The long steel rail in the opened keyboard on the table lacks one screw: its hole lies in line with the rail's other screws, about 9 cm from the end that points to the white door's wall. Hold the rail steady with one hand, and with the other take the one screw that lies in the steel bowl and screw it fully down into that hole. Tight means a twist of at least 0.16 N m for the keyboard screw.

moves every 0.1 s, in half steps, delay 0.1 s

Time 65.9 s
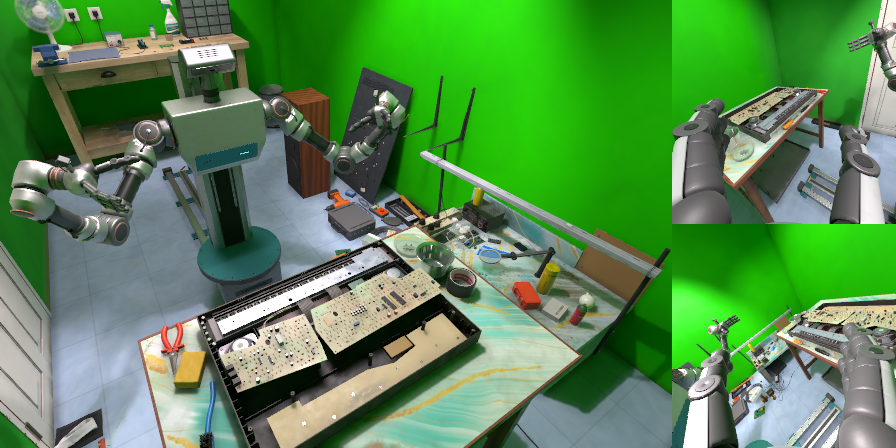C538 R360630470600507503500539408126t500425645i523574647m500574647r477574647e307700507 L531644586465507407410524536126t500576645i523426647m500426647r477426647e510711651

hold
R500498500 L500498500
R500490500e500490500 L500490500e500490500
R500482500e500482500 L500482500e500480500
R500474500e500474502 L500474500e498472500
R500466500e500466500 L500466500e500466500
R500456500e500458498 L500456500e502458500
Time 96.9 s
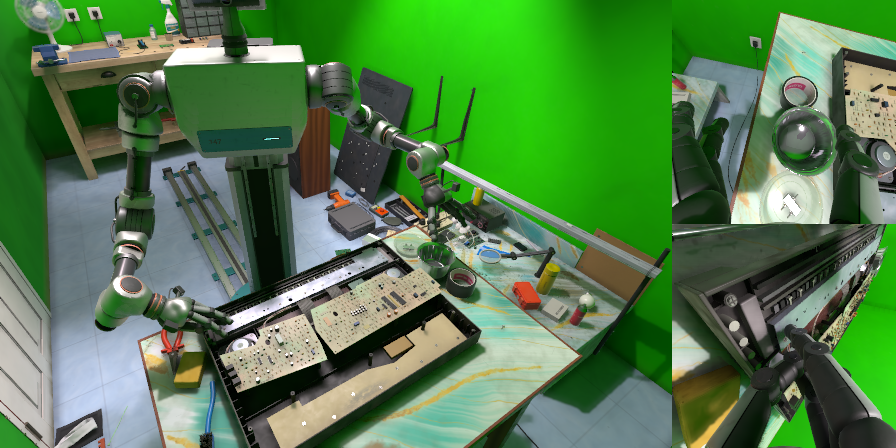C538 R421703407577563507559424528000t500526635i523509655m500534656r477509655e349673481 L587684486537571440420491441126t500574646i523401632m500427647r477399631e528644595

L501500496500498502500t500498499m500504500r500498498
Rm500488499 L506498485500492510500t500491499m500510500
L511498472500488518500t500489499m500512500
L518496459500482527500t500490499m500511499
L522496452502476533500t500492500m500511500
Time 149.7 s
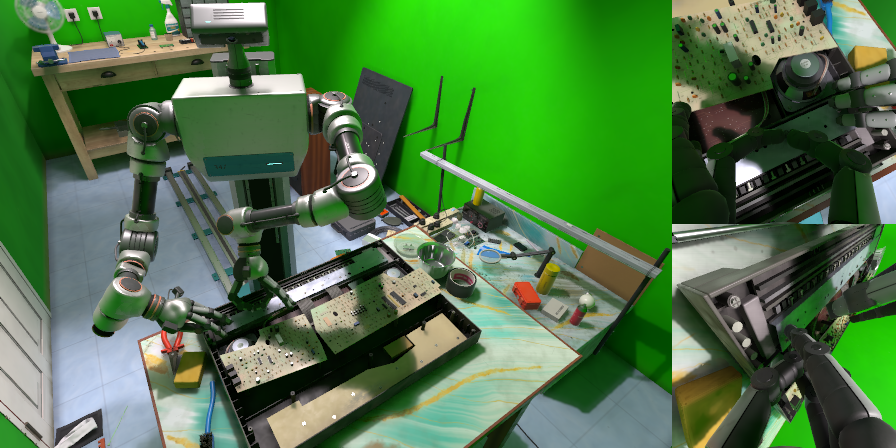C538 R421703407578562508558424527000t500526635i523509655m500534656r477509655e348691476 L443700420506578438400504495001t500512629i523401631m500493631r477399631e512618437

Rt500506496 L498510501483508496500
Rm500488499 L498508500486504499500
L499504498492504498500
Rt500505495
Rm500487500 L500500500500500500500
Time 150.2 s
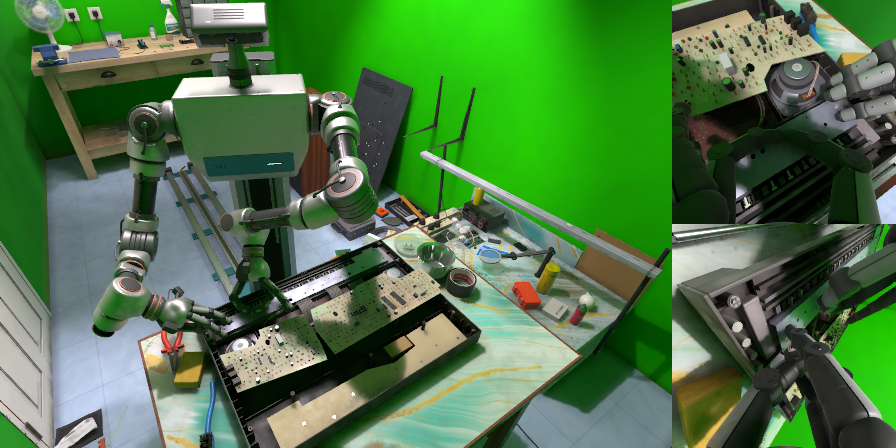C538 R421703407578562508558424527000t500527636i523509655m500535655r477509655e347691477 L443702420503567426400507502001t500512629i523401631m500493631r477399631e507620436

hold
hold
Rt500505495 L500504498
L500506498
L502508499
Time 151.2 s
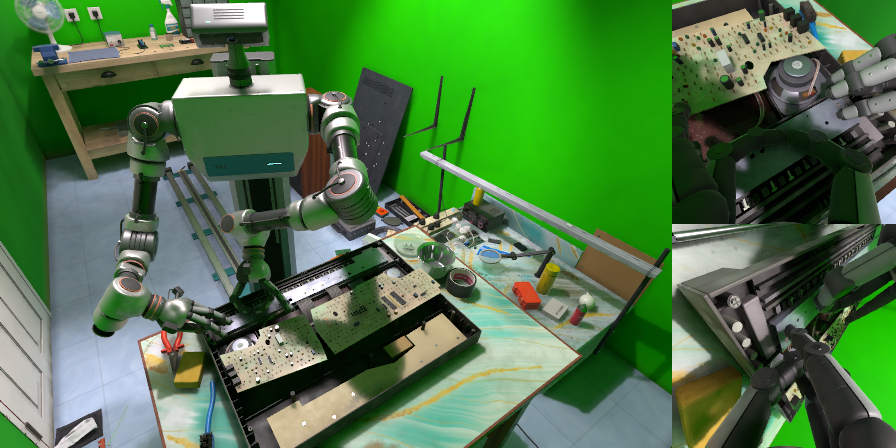C538 R421703407578562508558424527000t500526636i523509655m500534656r477509655e347691477 L443704420503567426400507502001t500512629i523401631m500493631r477399631e507621436

Rm500488499
Rt500505495
hold
Rt500505494m500488500
Rt500505495
Rm500488499
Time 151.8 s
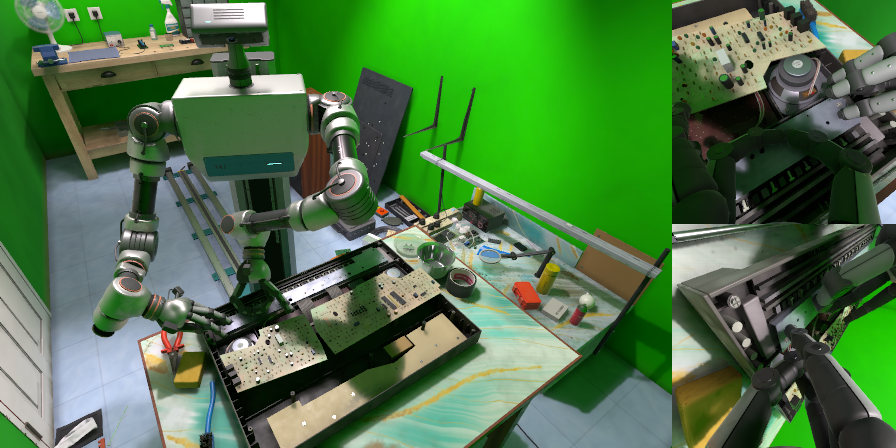C538 R421703407578562508558424527000t500526636i523509655m500535656r477509655e347691477 L443704420503567426400507502001t500512629i523401631m500493631r477399631e507621436

Ri500489498 L498502500
hold
Rm500488499
L500502498
L500504498
hold
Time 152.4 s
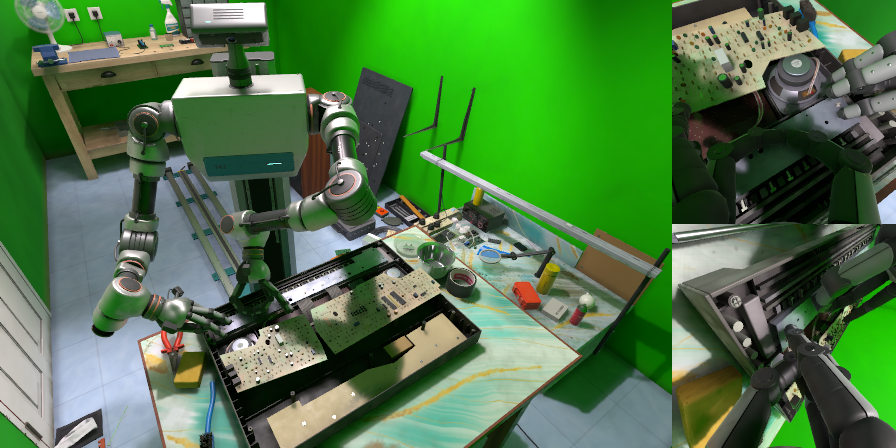C538 R421703407578562508558424527000t500526636i523509656m500534656r477509655e347691476 L443704420503567426400507502001t500512629i523401631m500493631r477399631e507622436

Ri500490497
Rt500506496
Ri500491497 Li500501501r500499499
Rm500488498 Lm500503499
Ri500492498m500488499 Lt500499500m500501500
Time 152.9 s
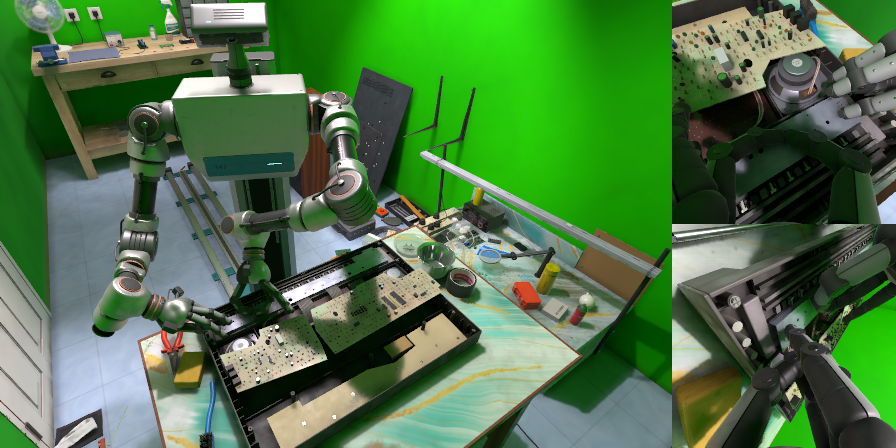C538 R421703407578562508558424527000t500527636i523509656m500534656r477509655e347691476 L443705420503567426400507502001t500512628i523401631m500493631r477399631e507622436

Rt500505495i500490497 Lt500501500i500500499m500499500r500500501
Lt500502500i500499499
Ri500490497m500487500 Lt500503500m500498500
Rt500505495 Lt500504500m500497500
Rt500505495i500489497 Lt500506500i500499500m500492500
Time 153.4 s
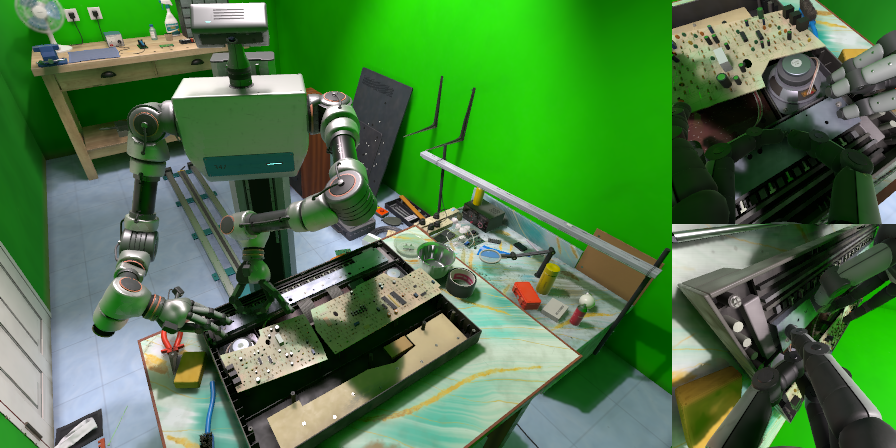C538 R421703407578562508558424527000t500527636i523510656m500535656r477509655e347691477 L443705420503567426400507502005t500514628i523401631m500491631r477400632e507622436

Lt500507500i500499500m500491499r500498498
Rm500488499 Lt500504500
Ri500489496 Li500499499r500497497
Rm500488499 Li500498499r500496496
Ri500488496
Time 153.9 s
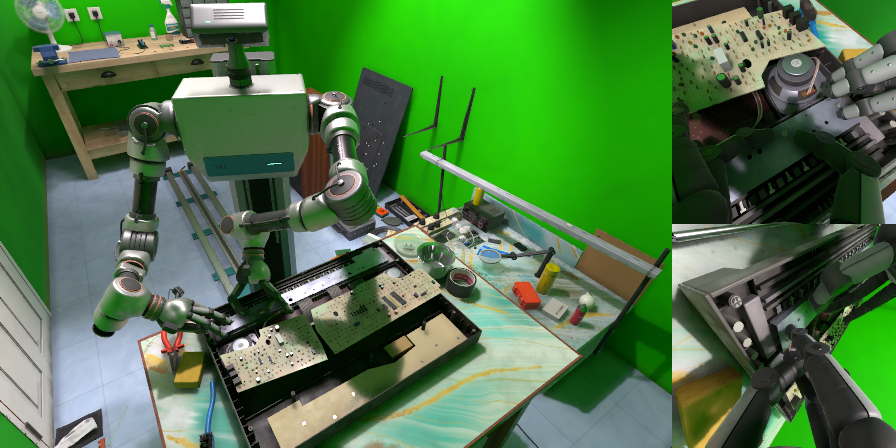C538 R421703407578562508558424527000t500526636i523510655m500534656r477509655e347691477 L443705420503567426400507502019t500519628i523400630m500483631r477401632e507622436

Ri500487496m500488499
Rt500506496
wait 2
L500496500t500499500m500501499r500497497
Rt500505495i500486496 L500492500502498500500t500495499i500502501m500507497r500498499
L499490498513488499500t500498500i500500499m500502500r500497497
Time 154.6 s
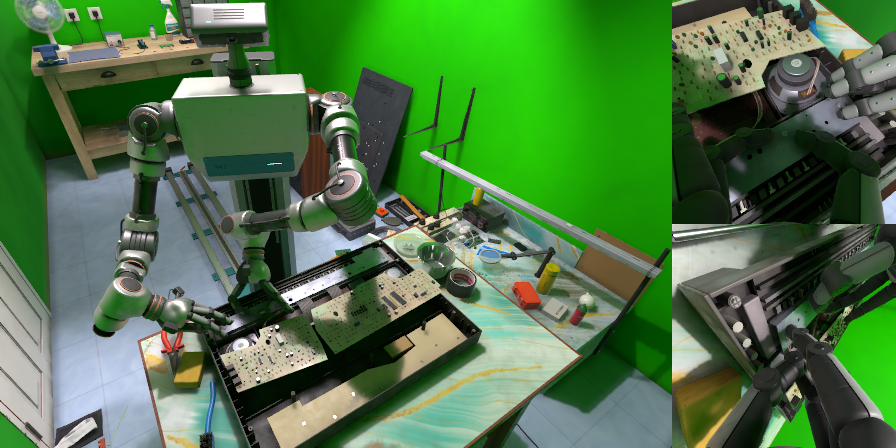C538 R421703407578562508558424527000t500527636i523510655m500534656r477509655e348691477 L443704420503567426400507502019t500519628i523398629m500483630r477400632e507621436

Rt500505494 L499492498527476499500t500496499i500501500m500505498r500498498
Rt500505495 L499494498539458501500t500491496i500503503m500512494r500503502
L499496496546442507500t500500501i500499499m500501500r500499499
L497496495549432512500t500496498i500501501m500506498r500502502
L497496495549424518500t500504502i500497498m500493504r500497498
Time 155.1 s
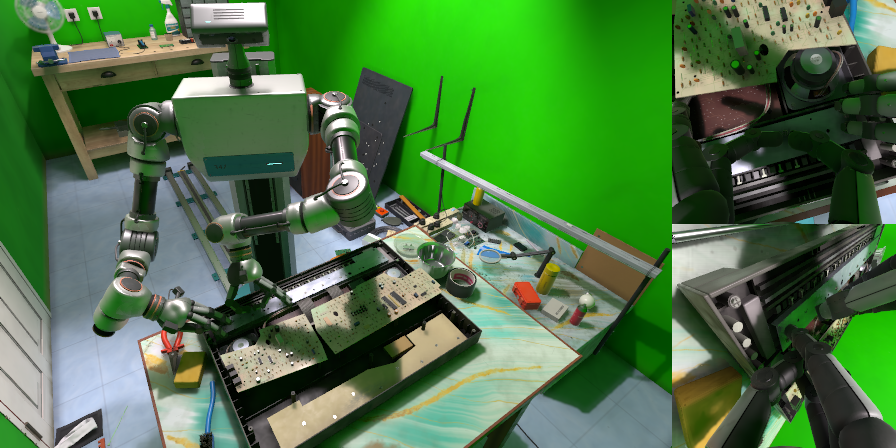C538 R421703407578562507558424527000t500526635i523510655m500534656r477509655e348691477 L443702420523587456406508467004t500513627i523400631m500491627r477400631e508625437

Ri500486496 L499496496543418525500
Ri500485496 L501498496536412528500t500503502m500494503
L501502496528410530500
Rm500488499 L501504496519408530500
L503502497509404521500
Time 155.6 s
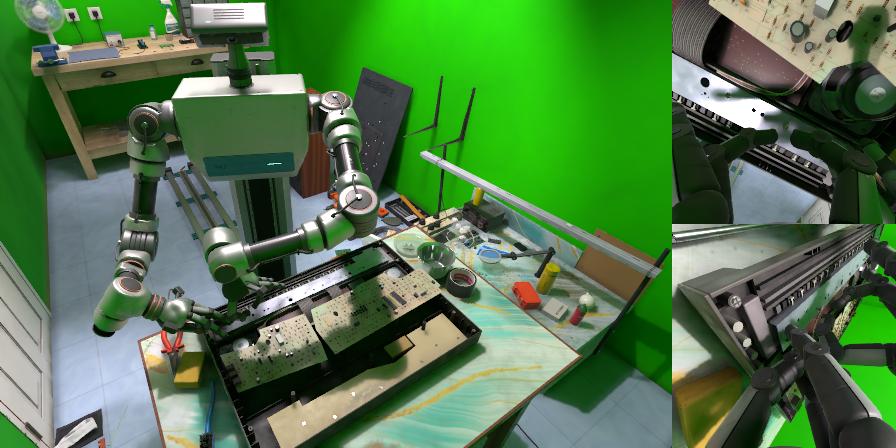C538 R421703407578562508558424527000t500526636i523510656m500534656r477509655e348691477 L442702421512599506456511411012t500516629i523397629m500486630r477397629e515637442

L502502499503404511500
Rt500506496 L500504500500402506500
Ri500486496 L500506500500400502500
L500506498500398500500
Rt500505495i500486496 L499504498500396500500
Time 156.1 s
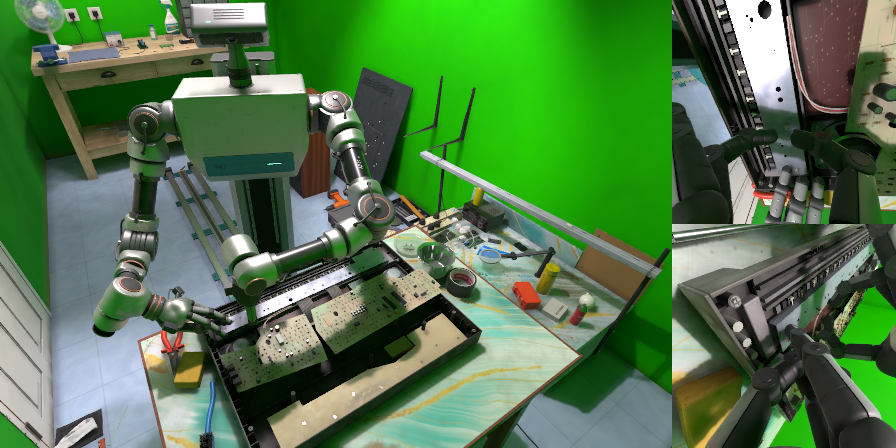C538 R421703407578562508558424527000t500527636i523509656m500534656r477509655e348691477 L442703421494599511545512411013t500516629i523397629m500486630r477397629e523645446

Ri500487496 L499504498500400500500
L500502498500408500500
Rt500505495i500488496m500488500 L500500500500426500500
Ri500487496 L500500500500446500500
Ri500486496 L500506498500470500500
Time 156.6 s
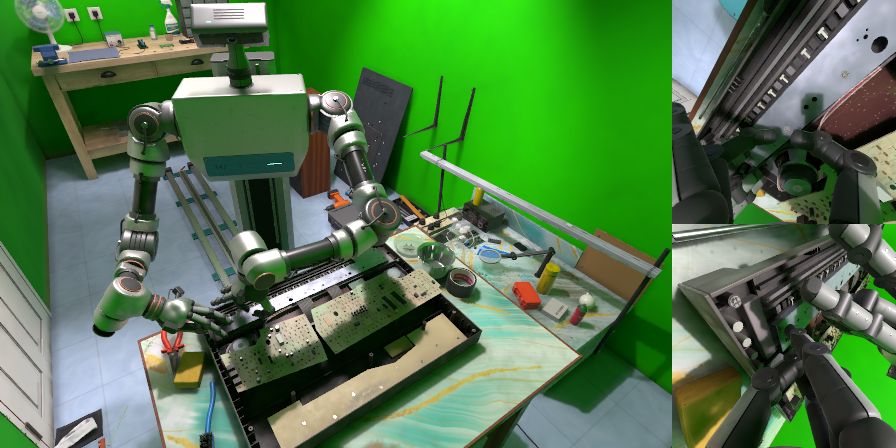C538 R421703407578562508558424527000t500526635i523510656m500534656r477509655e348691477 L442703420488599503594512468013t500516629i523397629m500486630r477397629e525649449

Ri500486496m500488499 L500510500
L500510500
L500506498
Rm500488499
hold
